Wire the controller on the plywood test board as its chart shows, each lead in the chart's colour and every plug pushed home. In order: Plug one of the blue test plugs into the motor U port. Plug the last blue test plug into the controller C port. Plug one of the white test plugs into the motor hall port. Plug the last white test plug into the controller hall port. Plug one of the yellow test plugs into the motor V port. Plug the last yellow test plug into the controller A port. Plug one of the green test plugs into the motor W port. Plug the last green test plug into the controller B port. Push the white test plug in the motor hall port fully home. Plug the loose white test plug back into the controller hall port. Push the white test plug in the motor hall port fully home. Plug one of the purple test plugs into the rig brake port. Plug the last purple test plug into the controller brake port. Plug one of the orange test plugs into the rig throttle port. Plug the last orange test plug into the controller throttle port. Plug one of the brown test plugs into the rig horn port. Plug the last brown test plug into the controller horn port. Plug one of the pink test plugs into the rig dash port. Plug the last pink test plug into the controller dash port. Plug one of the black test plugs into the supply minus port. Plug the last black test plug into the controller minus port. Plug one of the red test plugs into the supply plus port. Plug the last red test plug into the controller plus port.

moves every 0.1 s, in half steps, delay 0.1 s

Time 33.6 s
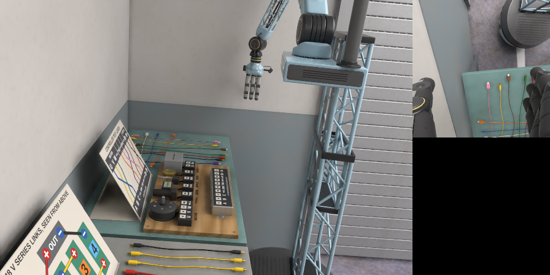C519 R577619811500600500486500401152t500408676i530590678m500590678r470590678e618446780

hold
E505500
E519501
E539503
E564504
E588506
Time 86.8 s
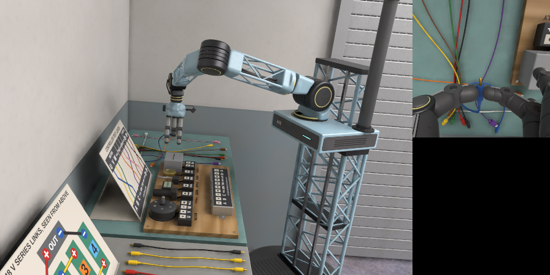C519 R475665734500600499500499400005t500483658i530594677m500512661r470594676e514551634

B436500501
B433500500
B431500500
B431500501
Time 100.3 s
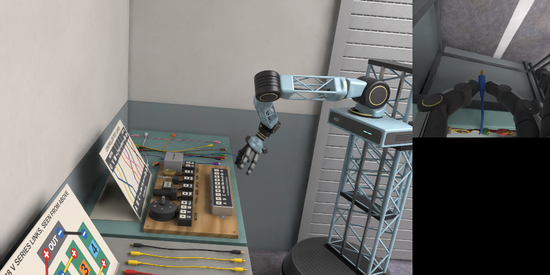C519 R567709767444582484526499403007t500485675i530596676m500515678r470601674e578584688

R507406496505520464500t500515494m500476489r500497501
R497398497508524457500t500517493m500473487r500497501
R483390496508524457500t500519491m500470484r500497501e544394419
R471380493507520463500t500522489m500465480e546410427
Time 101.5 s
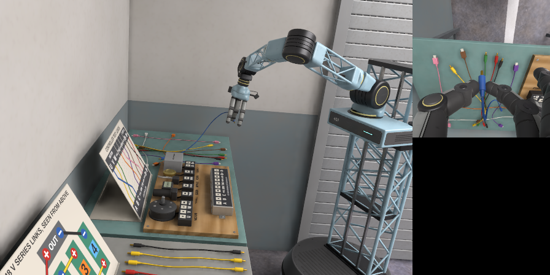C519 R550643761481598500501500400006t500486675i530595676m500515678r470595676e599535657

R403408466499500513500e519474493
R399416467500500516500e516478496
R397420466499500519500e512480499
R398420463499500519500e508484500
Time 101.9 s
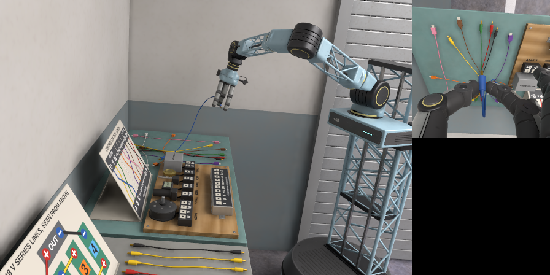C519 R527619754472596500500500400006t500486675i530595676m500515678r470595676e603529655

R396422464499500519500
R396422464499498521500
R396422464501498520500
R398420463501500520500
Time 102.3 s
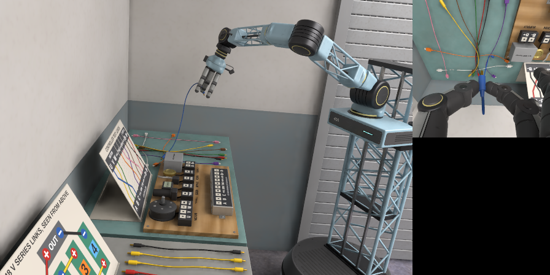C519 R504602746460592499501500400006t500486675i530595676m500515678r470595676e604527656

R396420464499500521500
R397420466499500521500e488504519
R397422468499500521500
R396424464499500519500
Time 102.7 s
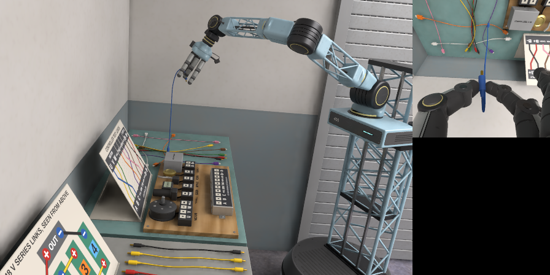C519 R482585739449586500500500400006t500486675i530595676m500515678r470595676e603526660

R410430469499498519500
R424442476500498516500
R444456481499500513500
R459470485500500510500
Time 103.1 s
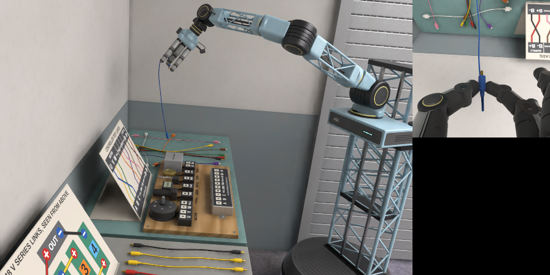C519 R462570732440580500501500400006t500486675i530595676m500515678r470595676e599528666

R478484493
Rt500519491i500499500m500467482
R498500500t500514494i500497501m500475488r500498501
R500500500499500502500t500509497i500497501m500483493r500497501
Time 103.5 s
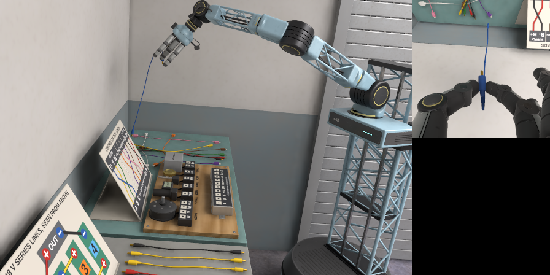C519 R457566730436577500500500400006t500486675i530594676m500515678r470595676e598529668

R500500500i500499500r500498501
Ri500501500
R504500501r500501500
R522500499501500496500
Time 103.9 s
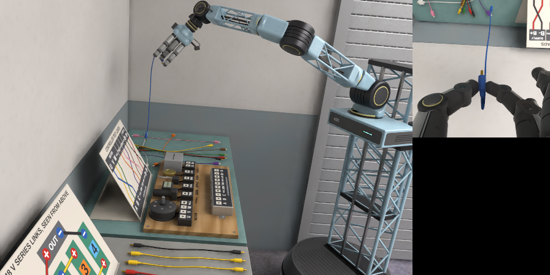C519 R457566730436577499500500400007t500485676i530592677m500515678r470593677e598529668

R544498495500500492500
R572496490499500488500t500511495i500501499m500481491r500501499
R594496489500500484500t500514494m500478489
R614498486501500479500t500516493m500474487e545470448
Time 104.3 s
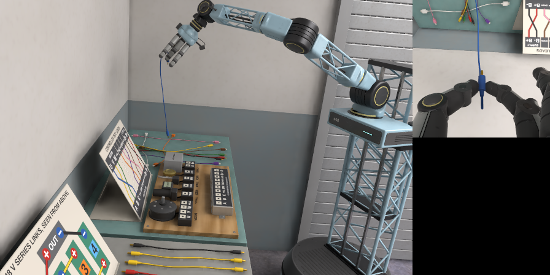C519 R465566729440580499501499400007t500485676i530594677m500515678r470594677e602525664

R624498484500500475500t500518492m500471485
R626498483501500473500t500520490m500468483
R628498485501500473500t500522489m500465480
R628498485500500473500m500465481
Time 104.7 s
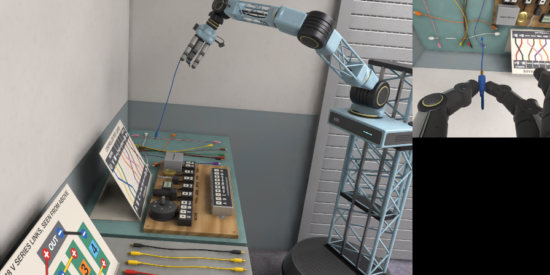C519 R488566726450587499501500400006t500485676i530595676m500515678r470594676e613517652

R628498485500500473500
R629498487501502473500
R628498485501502471500
R628498483501500471500e545488464
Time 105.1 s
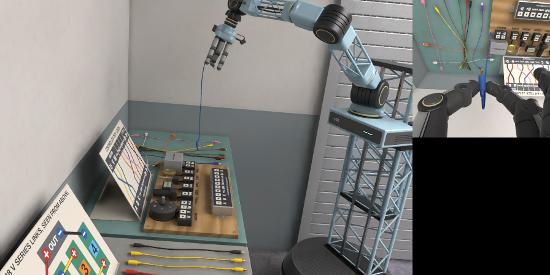C519 R519566722467595499501500400006t500486675i530595676m500515678r470594676e626511643

R628500485501500473500
R626500485500500473500
R628498485499500471500
R629498487501502471500
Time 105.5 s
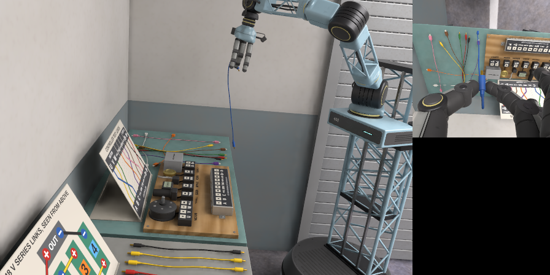C519 R547566718484599500501500400006t500486675i530595676m500515678r470594676e637507635

R628500485502502473500
R628500483500500473500
R628502483500500473500
R623512482501500471500
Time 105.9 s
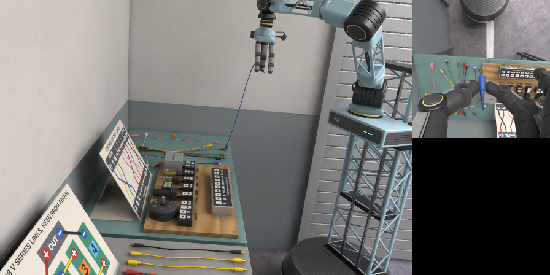C519 R575566715502600500501500400006t500486675i530595676m500515678r470594676e650505628

R611530474501500471500
R573566463501500477500
R531600457500502482500
R497616453501502485500
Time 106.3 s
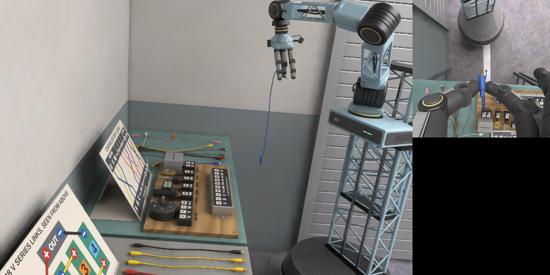C519 R598573709518598500501499400006t500486675i530595676m500515678r470594676e659509620

R480620453501500489500
R477620456500500492500
R475616459499500494500
R476602463499500496500e474558478
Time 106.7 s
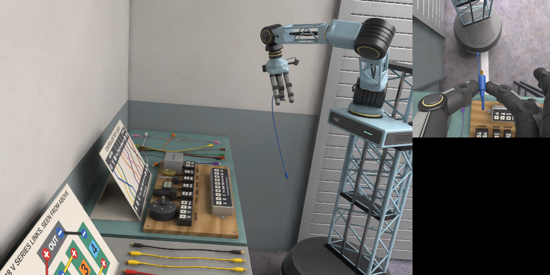C519 R596599699527596500501500400006t500486675i530595676m500515678r470594676e653522612

R482584467500500498500e481552480
R487564474
R490544484498500500500
R494522493
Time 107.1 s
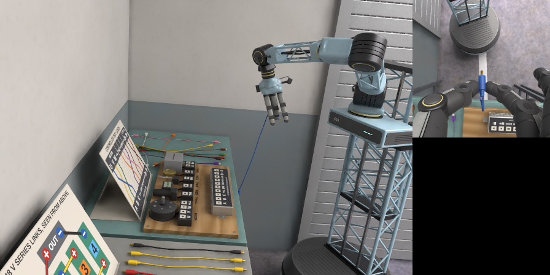C519 R591618692531595500501500400006t500486675i530595676m500515678r470594676e649533608

hold
Rt500519491i500499501m500468482
Rt500513494i500497501m500475488r500498501
Rt500508497m500483493r500497502
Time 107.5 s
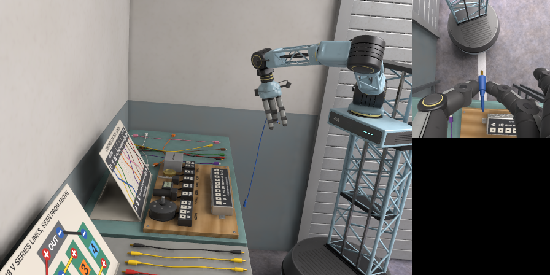C519 R591621691530595500501499400006t500486675i530595676m500515678r470594676e648534608

Ri500499501r500498501
R500500490t500509497i500501500r500501500
R501500469i500502500
R500502440
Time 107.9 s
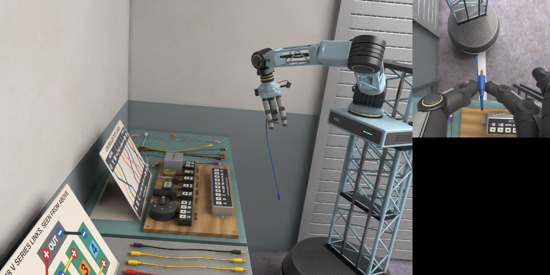C519 R591621691530595500501499400007t500484676i530593677m500515678r470592677e648534608

R497504412
R496506392t500512496i500500499m500481492e565520461
R496506375500500502500t500514494m500478489e571524462
R495506365t500516493m500474487e572520466
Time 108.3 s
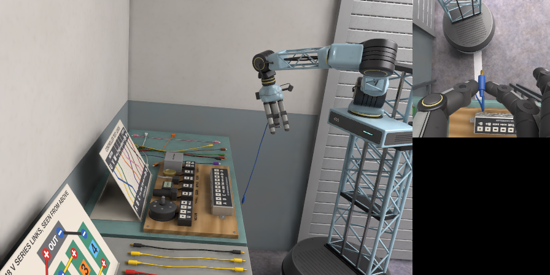C519 R590622673530595500501500400007t500484676i530594677m500515678r470594677e659536602

R495504363t500518492m500471485e565516471
R495506365498500500500t500520491i500501500m500468483e558516477
R495506365497500503500t500522489m500465480e553516481
R497504363e546514485
